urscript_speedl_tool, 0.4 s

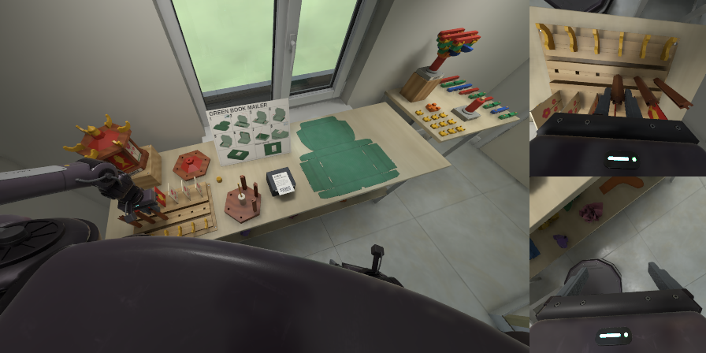R 294 681 49, 7 94 33, 97 0 -22, 110. L -454 687 257, 0 100 0, -95 0 -30, 24. Base. Camera 821, 0 85 52, 100 0 0

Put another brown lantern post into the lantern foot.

speedl(in_tool([0.000, 0.000, 0.000, 0.00, 0.00, 0.00]), a=5) # right
rq_move(0) # right
speedl(in_tool([0.007, -0.021, -0.078, 0.00, 0.00, 0.01]), a=5) # left
rq_move(255) # left
set_base([0.000, 0.000, 0.000])
